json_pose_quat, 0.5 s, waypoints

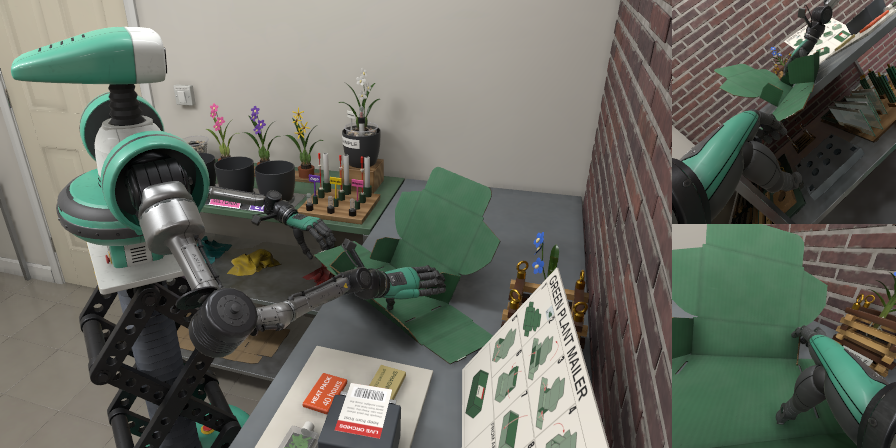R 535 -305 889, 42 39 -82, 90 -30 31, 96, tips -5 -3 122, 24 130 107, 0 132 107, -13 131 104, -30 124 84. L 484 89 823, 20 -51 -83, -33 77 -55, 64, tips 15 -8 124, 21 -87 126, 4 -87 125, -13 -88 122, -28 -89 109. Base. Camera -122 -1234 1650, 40 80 -45, 88 -47 -4
{"right": {"position": [0.535, -0.305, 0.889], "rotation": [0.025, -0.751, -0.589, -0.297], "gripper": 0.096, "thumb": [-0.005, -0.003, 0.122], "index": [0.024, 0.130, 0.107], "middle": [0.000, 0.132, 0.107], "ring": [-0.013, 0.131, 0.104], "little": [-0.030, 0.124, 0.084]}, "left": {"position": [0.484, 0.089, 0.823], "rotation": [0.050, -0.193, 0.938, -0.283], "gripper": 0.064, "thumb": [0.015, -0.008, 0.124], "index": [0.021, -0.087, 0.126], "middle": [0.004, -0.087, 0.125], "ring": [-0.013, -0.088, 0.122], "little": [-0.028, -0.089, 0.109]}, "base": [0.000, 0.000, 0.000]}

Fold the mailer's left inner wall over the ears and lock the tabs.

{"right": {"position": [0.534, -0.305, 0.880], "rotation": [0.026, -0.748, -0.592, -0.298], "thumb": [-0.011, -0.007, 0.119], "index": [0.019, 0.131, 0.107], "middle": [0.007, 0.128, 0.109], "ring": [-0.013, 0.130, 0.105], "little": [-0.031, 0.125, 0.083]}, "left": {"position": [0.492, 0.041, 0.856], "rotation": [0.058, -0.159, 0.922, -0.348], "gripper": 0.065, "thumb": [0.015, -0.007, 0.125], "index": [0.021, -0.088, 0.126], "ring": [-0.013, -0.087, 0.122], "little": [-0.028, -0.090, 0.109]}}
